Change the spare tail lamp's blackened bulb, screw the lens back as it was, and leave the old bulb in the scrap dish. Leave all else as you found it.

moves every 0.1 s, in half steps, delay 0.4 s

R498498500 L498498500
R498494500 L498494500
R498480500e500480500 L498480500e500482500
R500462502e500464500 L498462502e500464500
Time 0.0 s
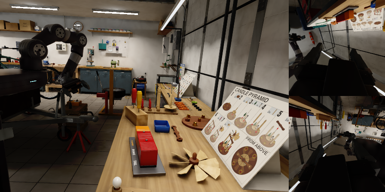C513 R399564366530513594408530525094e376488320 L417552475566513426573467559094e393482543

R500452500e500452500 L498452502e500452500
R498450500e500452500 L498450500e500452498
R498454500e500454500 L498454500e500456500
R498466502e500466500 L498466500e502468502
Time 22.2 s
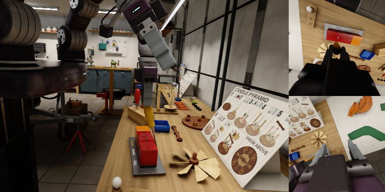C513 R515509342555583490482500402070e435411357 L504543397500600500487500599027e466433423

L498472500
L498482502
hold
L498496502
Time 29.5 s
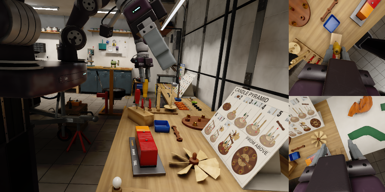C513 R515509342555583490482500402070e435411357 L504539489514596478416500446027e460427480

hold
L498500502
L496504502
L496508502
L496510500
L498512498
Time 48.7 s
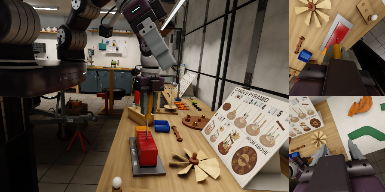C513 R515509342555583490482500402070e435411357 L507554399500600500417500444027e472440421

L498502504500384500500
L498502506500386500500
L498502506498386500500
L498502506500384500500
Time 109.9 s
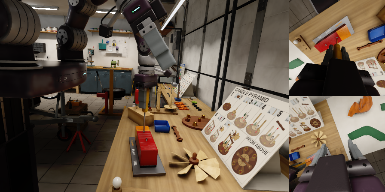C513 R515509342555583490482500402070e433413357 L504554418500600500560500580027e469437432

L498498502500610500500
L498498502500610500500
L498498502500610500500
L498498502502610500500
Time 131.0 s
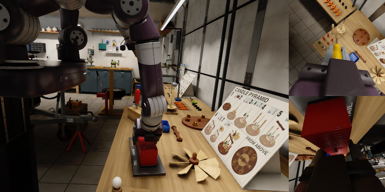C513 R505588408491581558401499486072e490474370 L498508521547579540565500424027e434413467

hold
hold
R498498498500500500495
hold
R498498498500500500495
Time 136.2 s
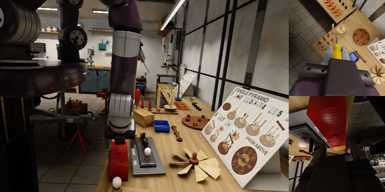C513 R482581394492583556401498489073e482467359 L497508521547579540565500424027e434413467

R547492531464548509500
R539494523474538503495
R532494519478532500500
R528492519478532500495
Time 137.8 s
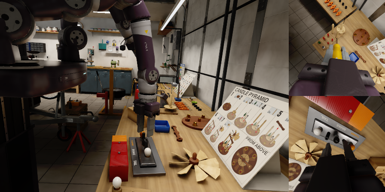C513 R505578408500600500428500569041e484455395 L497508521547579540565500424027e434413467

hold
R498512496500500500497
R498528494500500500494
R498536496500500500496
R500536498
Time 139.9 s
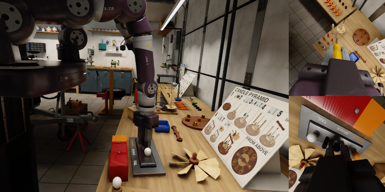C513 R505590408500600500428500569023e487465397 L498508521547579540565500424027e434413467

R498498500500402500500
R498498500500400500500
R498498500500400500500
R498498500500400498500
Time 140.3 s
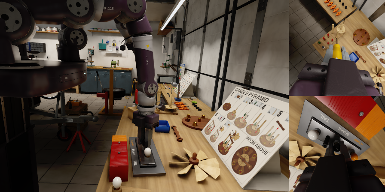C513 R505590407500600500412500547023e487465397 L498508521547579540565500424027e434413467

R496498500500400498500
R496498500500400500500
R496498500500400500500
R496496500500422498500
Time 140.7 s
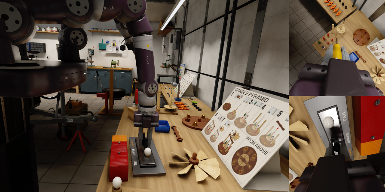C513 R505590407499600500403499476023e487465397 L498508521547579540565500424027e434413467

R496494500500462498500
R496490498
R496488498500498502500
R496486498
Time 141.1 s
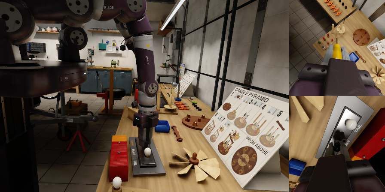C513 R505590408500600500442500419023e487465397 L498508521547579540565500424027e434413467

R498488498
R498492498
hold
hold
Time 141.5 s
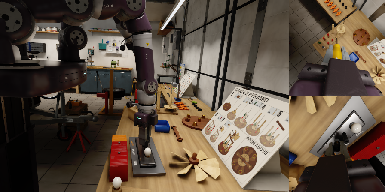C513 R505588408500600500450500413023e486464397 L498508521547579540565500424027e434413467

hold
R498468498
R498436500502498498500
R504418514506482498500
R511420532510462496500
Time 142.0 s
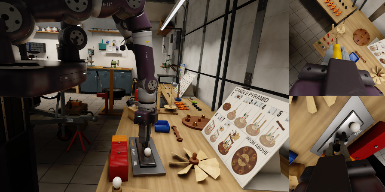C513 R505587408500600500450500413023e486463396 L498508521547579540565500424027e434413467

R521450556516438492500
R530484571522420488500
R534504579524412481500
R534508581526410477500
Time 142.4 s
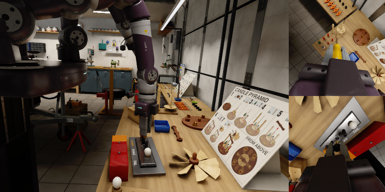C513 R506574410501600503458503409023e481450394 L497508521547579540565500424027e434413467

R532508581525412473500
R532508581525414469500e514538512
R532508581525414465500e516542514
R534508581525414461500e518548514 Le504496504
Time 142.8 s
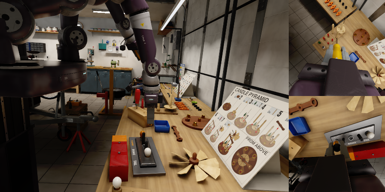C513 R512571425505598519516518403023e481453396 L498508522547579540565500424027e434413467

R534508581525418455500e516552514
R532508579523424455500e512558514
R526512571519442464500e510558516 Le504498504
R517518560513462474500e504556516
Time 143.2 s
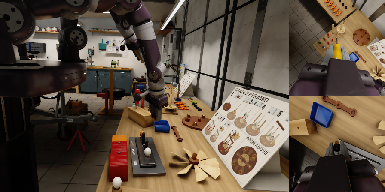C513 R519573443507591540574522437023e484463399 L497508521547579540565500424027e434413467

R509518544508482486500e500544514
R503514528e498532514
R500508512
R500504504
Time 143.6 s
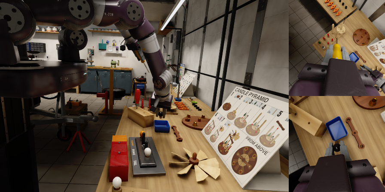C513 R525575457507583555598506479023e486472401 L498508522547579540565500424027e434413467

hold
hold
hold
R500506518500498500500
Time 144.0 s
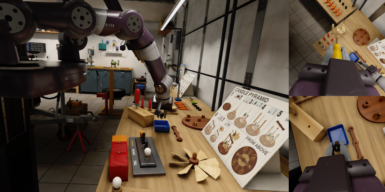C513 R526579464507581558599500487023e485479404 L498508522547579540565500424027e434412467

R503516540500496500500
R505524550500496498500
R507526548500496498500
R503534534
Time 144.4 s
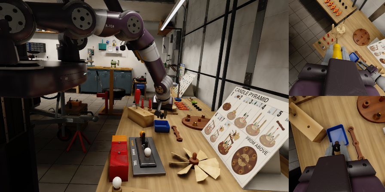C513 R527579465507581558599500487023e485479404 L498508521547579540565500424027e434412467

R502538516
R500538506
R500534500
R498526498
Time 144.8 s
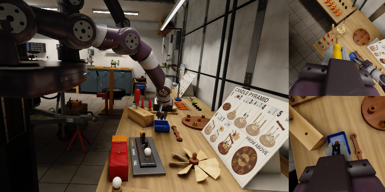C513 R528586476505582558600500491023e483495408 L498508522547579540565500424027e434412467

R498518498502500500500
R498512498
R498508498500500500510
R498504498500500500509
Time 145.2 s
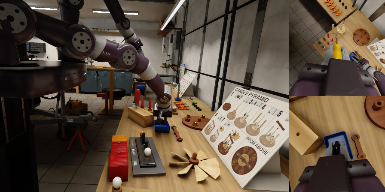C513 R528593477505581558600500491023e481506407 L498508521547579540565500424027e434412467

hold
hold
hold
hold
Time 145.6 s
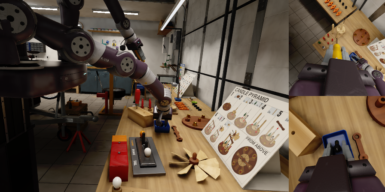C513 R528596477505581558600500491032e480511406 L498508522547579540565500424027e434412467

hold
R498464498
R496430494
R489414476498506500500
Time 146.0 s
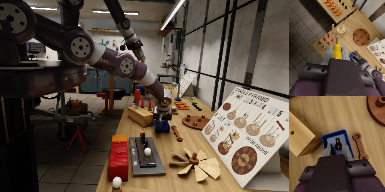C513 R528596477505581558600500491032e480512406 L498508522547579540565500424027e434412467

R481420452494512500500
R472444423488520502500
R466474401486526502500
R464490389486530502500
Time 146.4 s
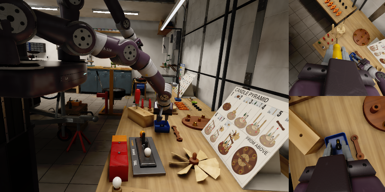C513 R528585475507581558599500489032e483493408 L498508522547579540565500424027e434412467

R462496387484530502500e496430480
R460498387484530500500e496440480
R462498391484530498500e494450482
R468498411486524498500e492464484
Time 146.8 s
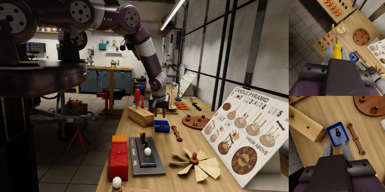C513 R523577457516585550596499471032e482470405 L497508521547579540565500424027e434412467

R477498434490518500500e486482482 Le498500500
R483498446492516500500e471494475 Le500498500
R483496450492514500500e459502465 Le502496502
R479496438492518500500
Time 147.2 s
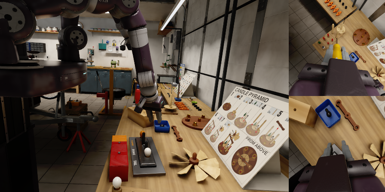C513 R516576436525590537588495453032e480459400 L498508521547579540565500424027e434412467

R472496417490526500500
R462498399490532504510
R458500391492538510500
R458502389492544516500
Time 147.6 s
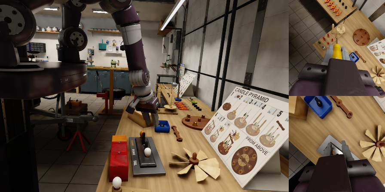C513 R512576425529591529582492443032e473459393 L498508522547579540565500424027e434412467

R458504389494546520500
R458502391496548522500
R458502391496550522500
R456502389496550522500
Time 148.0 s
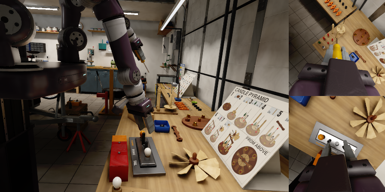C513 R505575406530594518567492426042e462459383 L497508521547579540565500424027e434412467

R456502389496550522500
R456500391496548522500
R458500395496546520500
R462504403496544518500
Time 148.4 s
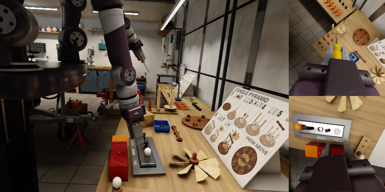C513 R495576381518598506534499406042e465452372 L498508521547579540565500424027e434412467

R470510421498536516500
R483516442498526512500
R499522468498514506500
R506522488
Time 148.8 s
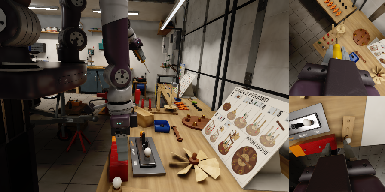C513 R488576362507600501505501400042e471450362 L498508521547579540565500424027e434412467

R504512496
hold
hold
R498500500
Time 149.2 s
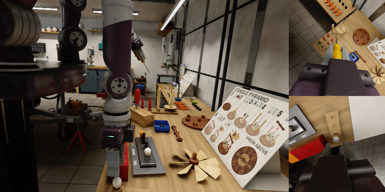C513 R486580352500600500488500401042e476452353 L498508521547579540565500424027e434412467

hold
hold
hold
R498516502500500500497
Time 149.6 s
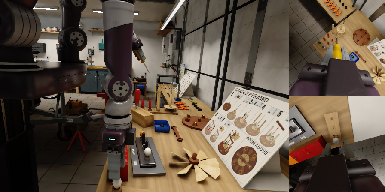C513 R486581352500600500488500401042e476454353 L498508521547579540565500424027e434412467

R498532506
R498538506500500500494
R500536502500500500495
R498530500
R498524500
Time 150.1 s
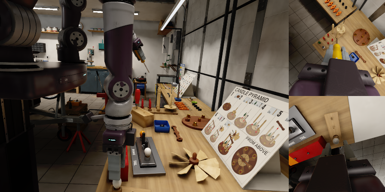C513 R486584353500600500488500401039e477458353 L497508521547579540565500424027e434412467

R500516500
R498510500
hold
R498500498
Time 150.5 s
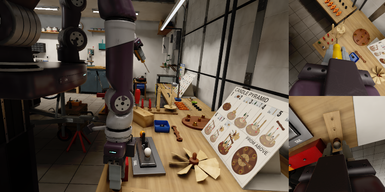C513 R486591353499600500489499401034e477465354 L498508521547579540565500424027e434412467

hold
R498500498502500498494
hold
R498498500500500500494
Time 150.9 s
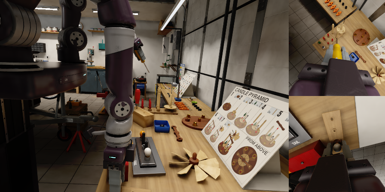C513 R486593353500600500488499401034e477466354 L498508521547579540565500424027e434412467

hold
R500498500500500500494
hold
hold
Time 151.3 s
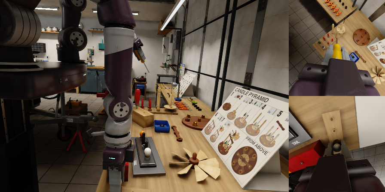C513 R486593353500600500488500401024e477466353 L498508521547579540565500424027e434412467

hold
hold
hold
hold
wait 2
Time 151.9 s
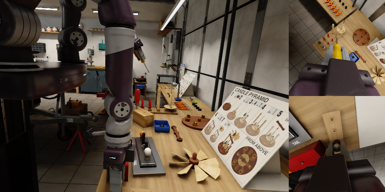C513 R486593353500600500488500401023e478466353 L498508521547579540565500424027e434412467

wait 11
R496468498
R498436500
R502416512
R507412528500504502500
R517428554500508502500
R526454573500510500500
R521476564502508500500
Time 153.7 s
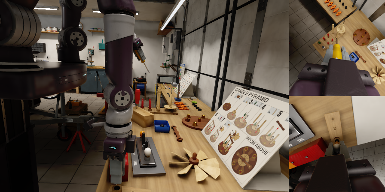C513 R487582354500600500488500401023e477455354 L497508521547579540565500424027e434412467

R513488544502506500500
R507494530502506500500e525494525 Le500502500
R507494526502504500500
R507494528502504500500
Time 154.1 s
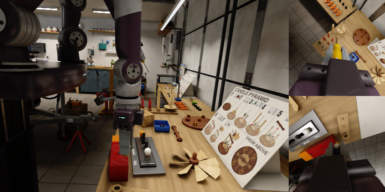C513 R492571365500600499483499401023e480445363 L497508521547579540565500424027e434412467

R509494528502504500500
R513492544502508500500
R522492572502514502500
R528494591502520502500e483510558 Le500502500
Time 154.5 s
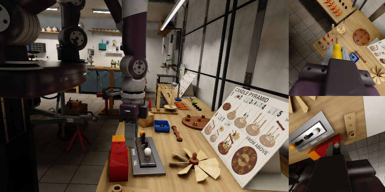C513 R494570373500600499479500402023e484443371 L498508521547579540565500424027e434412467

R526498599504524502500
R520506598506524504500e481526546 Le494510494
R522510594508524504500
R516528572508520506500e495546528 Le496508496
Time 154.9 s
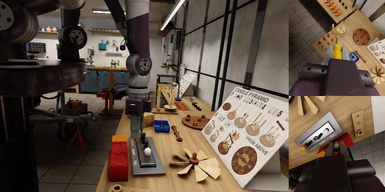C513 R498568384501600498472498404023e484442378 L498508521547579540565500424027e435411468

R511542542510512508500
R504550516e508558494 Le494510494
R504538504
R498526498e498534482 Le494508496
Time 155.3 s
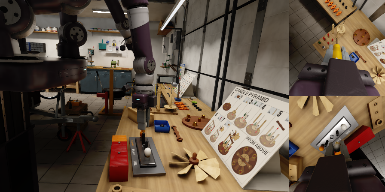C513 R504571405504600496454498411023e482448395 L498508522547579540565500424027e435411468

R500508500506500508500e494520478
Re490516478
Re492510478
Re492512478
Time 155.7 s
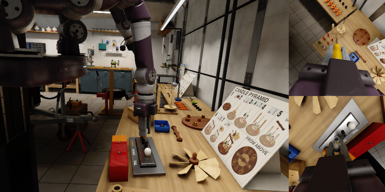C513 R505579408503600497452499412023e485455398 L498508521547579540565500424027e435411468

Re492514478
R500500498e492512478
Re492512480
Re492512480
Re492512480
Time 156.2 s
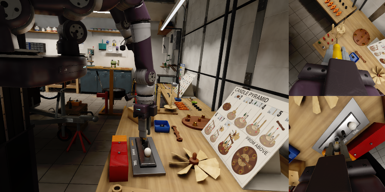C513 R505580408504600498452500412023e485456398 L498508521547579540565500424027e434412467

Re492512480
Re492512480
Re492512480
R498494498498500500500 Le492510494
R498484496494500500500
R498468496492500498500
R500450496492500496500
R500442496490502496500
R502438496490502496500
